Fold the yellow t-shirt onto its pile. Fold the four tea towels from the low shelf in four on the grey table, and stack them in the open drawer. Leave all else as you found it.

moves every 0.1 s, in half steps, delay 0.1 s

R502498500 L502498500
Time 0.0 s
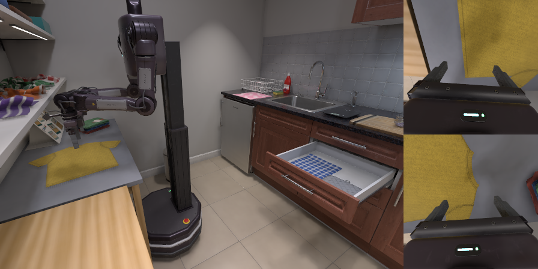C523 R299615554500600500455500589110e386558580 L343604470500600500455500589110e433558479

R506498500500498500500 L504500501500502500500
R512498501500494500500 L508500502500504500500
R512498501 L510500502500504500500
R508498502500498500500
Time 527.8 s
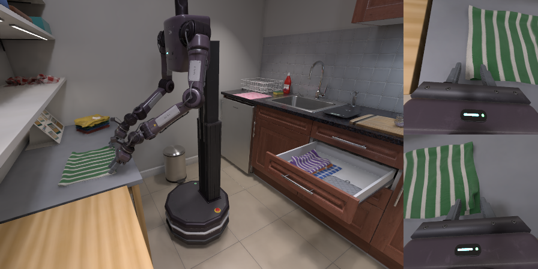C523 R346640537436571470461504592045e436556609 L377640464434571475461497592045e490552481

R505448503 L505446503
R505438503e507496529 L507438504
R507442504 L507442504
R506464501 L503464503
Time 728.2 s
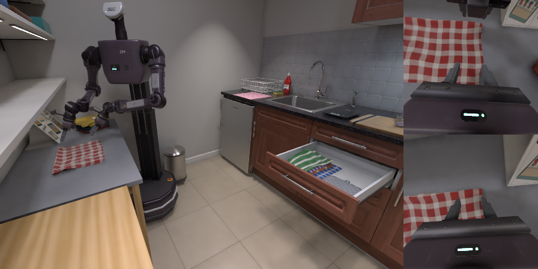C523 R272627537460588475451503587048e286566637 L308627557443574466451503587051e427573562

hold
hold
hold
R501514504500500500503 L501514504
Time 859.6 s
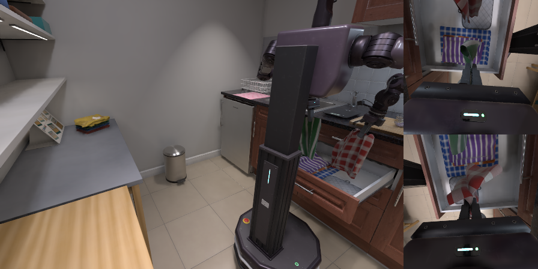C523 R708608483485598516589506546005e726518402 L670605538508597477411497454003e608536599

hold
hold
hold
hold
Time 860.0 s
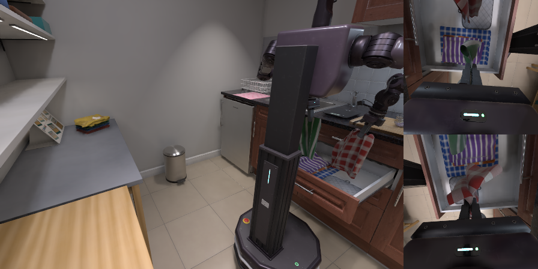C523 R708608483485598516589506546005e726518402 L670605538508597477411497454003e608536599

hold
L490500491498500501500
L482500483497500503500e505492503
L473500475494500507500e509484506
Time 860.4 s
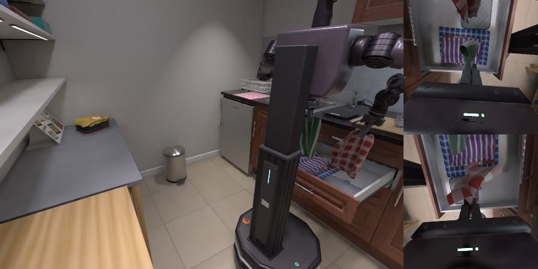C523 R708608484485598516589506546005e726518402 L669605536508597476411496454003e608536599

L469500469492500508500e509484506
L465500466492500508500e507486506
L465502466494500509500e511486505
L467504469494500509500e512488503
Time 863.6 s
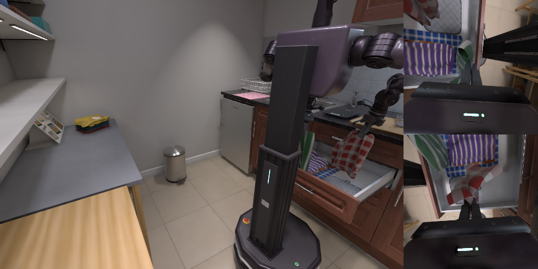C523 R708608483485598516589506546005e726518402 L650618514490592462415473456003e613537598

hold
hold
hold
hold
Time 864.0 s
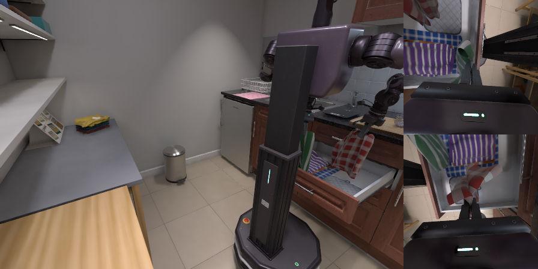C523 R708608483485598516589506546005e726518402 L650618514490592462415473456003e613537598

hold
hold
hold
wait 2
L498506500
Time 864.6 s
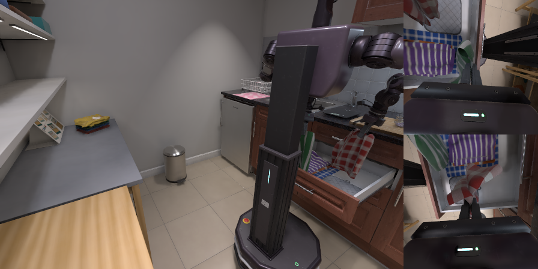C523 R708608483485598516589506546005e726518402 L650618514490592462415473456003e613537598

L500512500
L501516502
L501518502502500499500
L505522503503500497500
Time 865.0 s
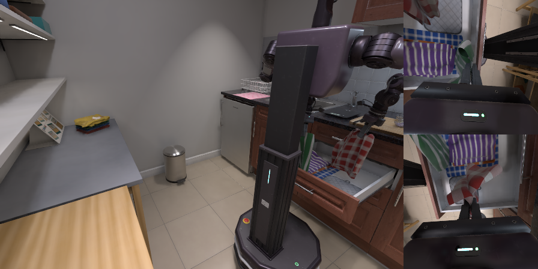C523 R708608483485598516589506546005e726518402 L650621514490592462415473456003e613538597

L509524504503500497500
L513524507505500497500
L518522511505500495500
L525518515505500495500
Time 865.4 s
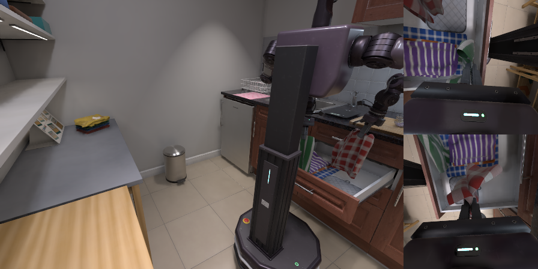C523 R708608483485598516589506546005e726518402 L653626516492594466414477455003e614540596

L529516516505500495500
L534514519505500495500
L536512520505502495500
L534514519505502495500e522496495
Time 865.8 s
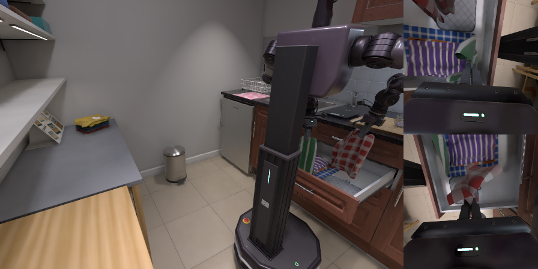C523 R708608483485598516589506546005e726518402 L660630520496595469413481454003e617541595

L532516519505500495500e520496495
L533516517505500495500
L531516516505500495500
L529518518503500495500
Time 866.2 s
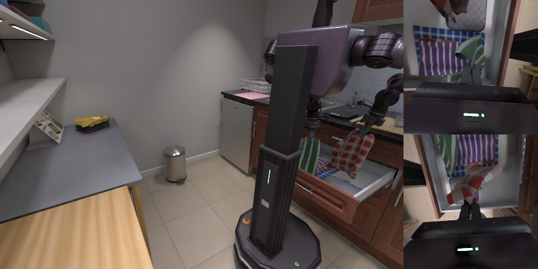C523 R708608483485598516589506546005e726518402 L668634524499596473412486454003e621541593

L529518516503500495500
L529518516505500495500
L531518516
L529518516503500497500
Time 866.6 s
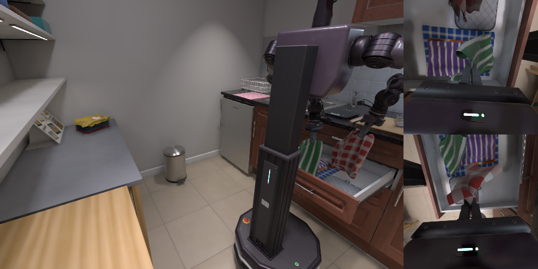C523 R708608483485598516589506546005e726518402 L675638527502597476412490454003e624542591

L529518516505500495500
L527520515
L527522515503500497500
L527522515503500497500
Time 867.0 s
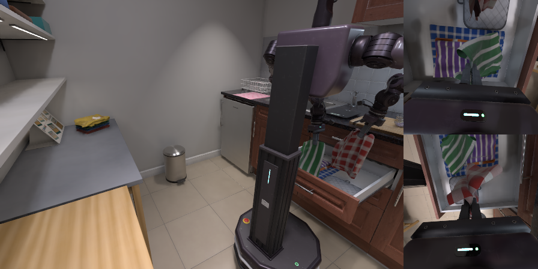C523 R708608483485598516589506546005e726518402 L682643531504598479411493454003e627543589

L527522515505500497500
L525524515505500495500
L525524515
L525524515503500497500
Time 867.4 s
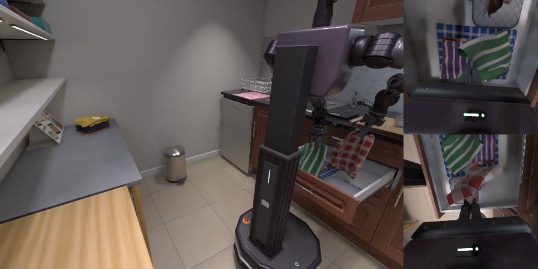C523 R708608483485598516589506546005e726518402 L688649534506598482411497454003e631544586

L525524515505500497500
L523526514505500495500
L523526514503500495500e518504484
L521526514504500493500
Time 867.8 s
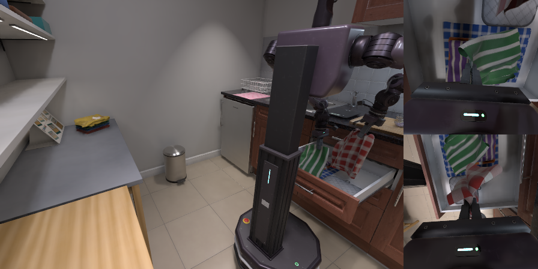C523 R708608483485598516589506546005e726518402 L694655537508599485411500454003e634546582

L524524512504500493500
L520526511506500493500
L518524511
L514520510503500495500
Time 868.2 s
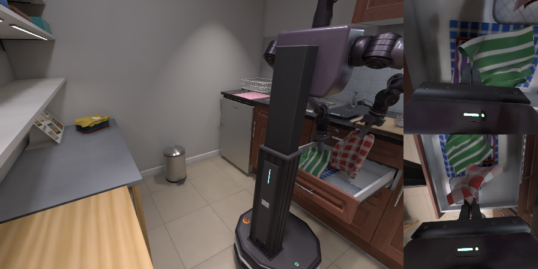C523 R708608483485598516589506546005e726518402 L700661540512599488411505454003e637548578

L513516507503500495500
L509514506503498497500
L507512506503498497500
L505508503501500496500
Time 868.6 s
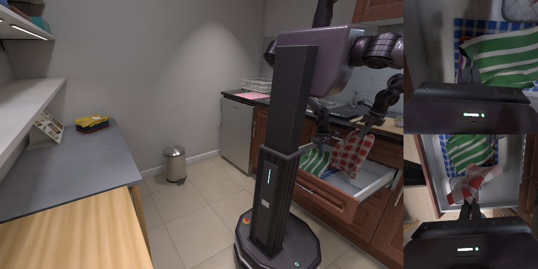C523 R708608483485598516589506546005e726518402 L703665542515598490412509454003e639550575

L503506503
L500502502500500498500
hold
L498498501
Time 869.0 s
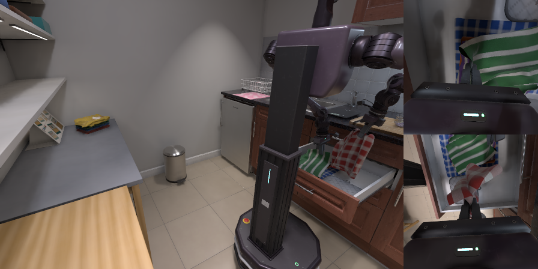C523 R708608483485598516589506546005e726518402 L704666542516598491412510454003e639551574

hold
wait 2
L501504502500500498500
L503508505503500497500
L505514505503500495500
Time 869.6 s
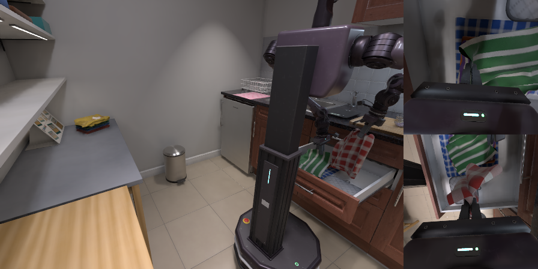C523 R708608483485598516589506546005e726518402 L704667543517598491412511454003e639551574

L509518506501500494500
L508522508501500494500
L508520508503500495500
L508518508503500495500
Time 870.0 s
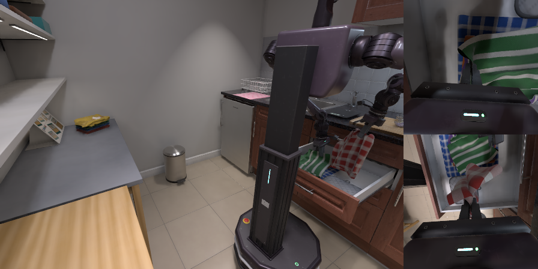C523 R708608483485598516589506546005e726518402 L706672544520598493412515454003e640553571

L505512505
L501506502501500496500
hold
hold
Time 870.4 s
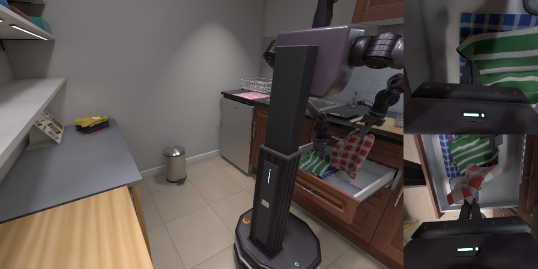C523 R708608483485598516589506546005e726518402 L708674545523597494413518454003e640554568

L498498501
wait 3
L500498502500500500510
L503498503
L505498503
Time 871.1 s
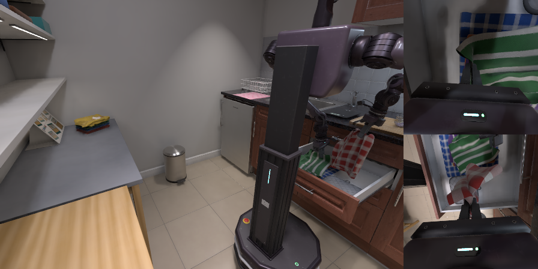C523 R708608483485598516589506546005e726518402 L708674545523597494413517454003e640554568

L503498503500500500517
L503496503
L503496503500500500506
L503498503
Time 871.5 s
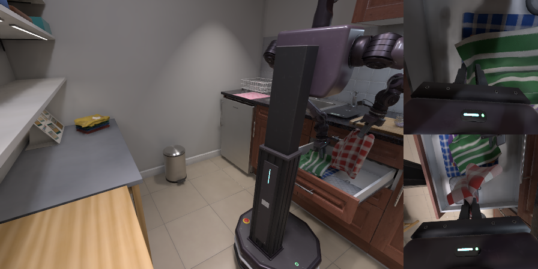C523 R708608483485598516589506546005e726518402 L709674546522597494413517454020e641554567

L501498502
L500498502
hold
hold
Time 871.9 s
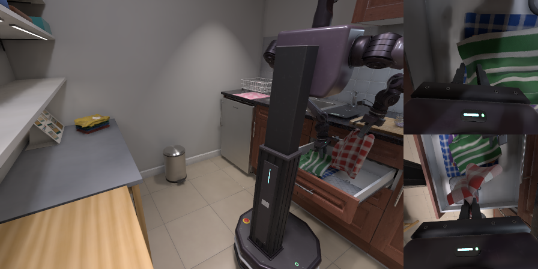C523 R708608483485598516589506546005e726518402 L710674546522597494413517454026e642554567

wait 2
L496490499500500498500
L494482499503500495503
L494472500504500493500
L490462499504500491500
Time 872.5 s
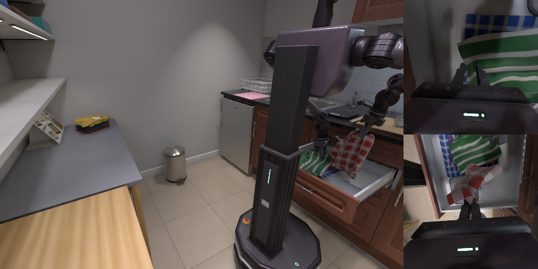C523 R708608483485598516589506546005e726518402 L710672546524597495413519454026e640553569

L486452499502500490500e480476547
L480448497498502491500
L474444498489504495500
L463442499484504500500
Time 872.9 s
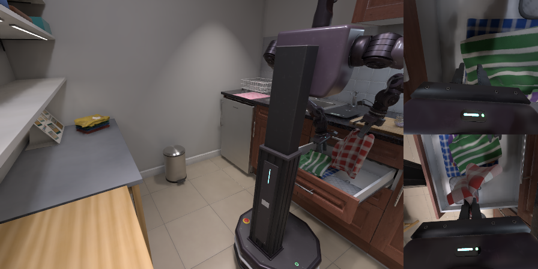C523 R708608483485598516589506546005e726518402 L707662546530595496414526455029e635548580

L460442504481502501500
L455446505481502501500
L455444507481504501500
L453446507481504501500e453464540
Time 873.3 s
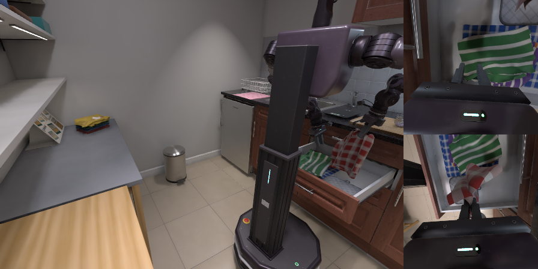C523 R708608483485598516589506546005e725518402 L699649546530594483413520454029e624542591

L455446507479504501500
L455446507479502501500
L456444510479502501500
L456444512477502500500
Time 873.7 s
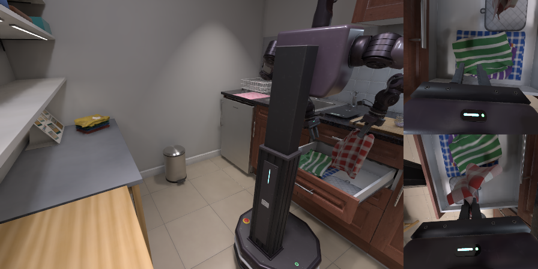C523 R708608483485598516589506546005e725518402 L689637548529590468412512454029e612534599

L454446511477502500500
L456448512479502501500
L462454511482502499500
L469464509484500500500
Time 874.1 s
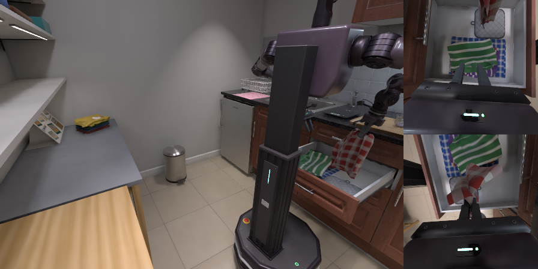C523 R708608484485598516589506546005e726518402 L679625550528584454412504453029e598527604

L478474507488500499500
L484482504494502500500
L491490502
L496496499498500500500
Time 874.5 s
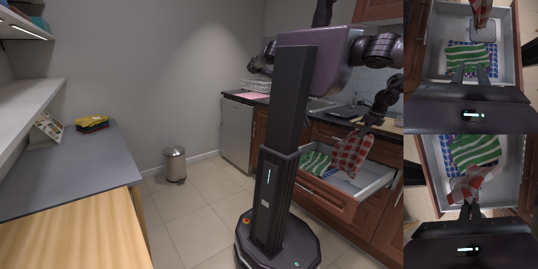C523 R708608484485598516589506546005e726518402 L674619552528579446411500454029e591524604

hold
hold
L503504497502500500500
L510510494504500499503
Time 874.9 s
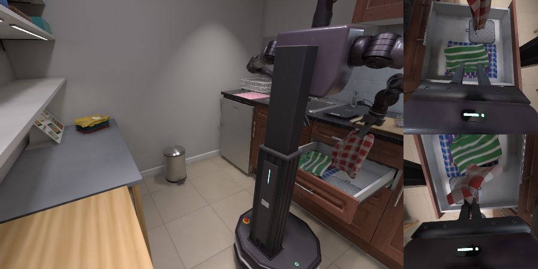C523 R708608484485598516589506546005e726518402 L674618552529579445411500454029e591524604

L517516492507500498500
L521522491509498496505
L526530488513498497500e536514497
L533534486516500496507
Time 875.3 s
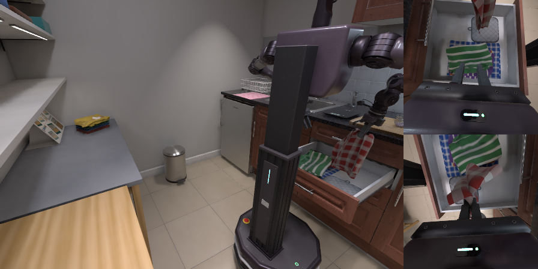C523 R708608484485598516589506546005e726518402 L677622551530581449412503453029e595526604

L538538489516498494500
L536544488517498496500
L536546488517498496500
L537546491518498494505
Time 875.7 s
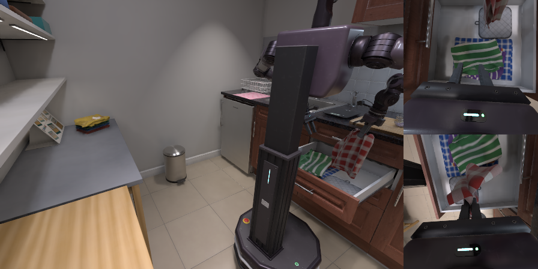C523 R708608484485598516589506546005e726518402 L685631548532586460412512454036e604531602

L534546494518498494500
L534546494518498494500
L534546494518498492500
L534548496517496492505
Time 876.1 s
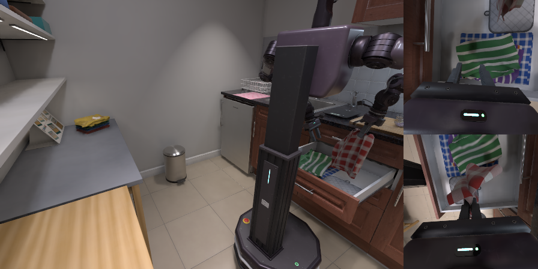C523 R708608484485598516589506546005e726518402 L694642547536589472413521455041e614538597

L533548498517496492500e539528469
L533548498518496492500
L532548504518496494500
L527550507516496496500
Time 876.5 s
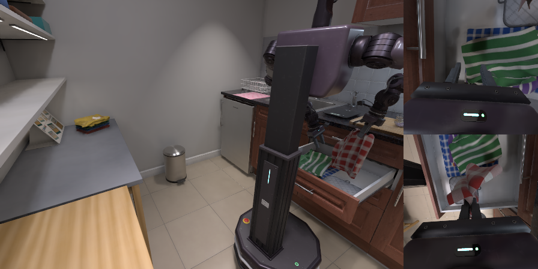C523 R708608483485598516589506546005e726518402 L702653546542590485416532456046e622545590

L524552510508496500500
L520550511503498505500
L516540510500498506500
L511530507500498506500
